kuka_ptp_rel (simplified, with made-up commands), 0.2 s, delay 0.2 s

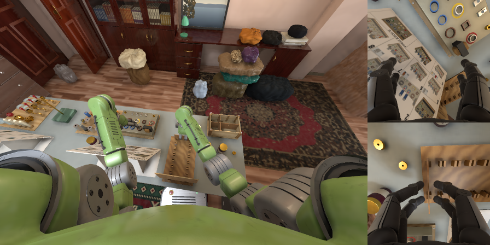R joints -27 -1 41 55 40 -118 -105, 474 7 97, 0 0 -100, -99 13 0, 18, tips 18 -16 147, 18 18 147, -18 17 147, -18 -17 147. L joints 24 -25 76 61 123 144 -129, 428 352 219, 0 0 -100, 67 -74 0, 126, tips 18 74 147, 18 -74 147, -18 -74 147, -18 74 147. Torso joints 836. Base. Camera 101 3 871, 52 1 -85, 2 -100 0

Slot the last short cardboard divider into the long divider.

R: PTP_REL {A1 0.01, A2 0.19, A3 -0.40, A4 -0.19, A5 -0.33, A6 0.61, A7 -0.33}
R: GRIP(2.5)
R: SET_thumb({thumb_x 0.0, thumb_y 3.2, thumb_z 0.0})
R: SET_index({index_x 0.0, index_y -3.5, index_z 0.2})
R: SET_middle({middle_x 0.0, middle_y -2.4, middle_z 0.3})
R: SET_ring({ring_x 0.0, ring_y 3.6, ring_z 0.0})
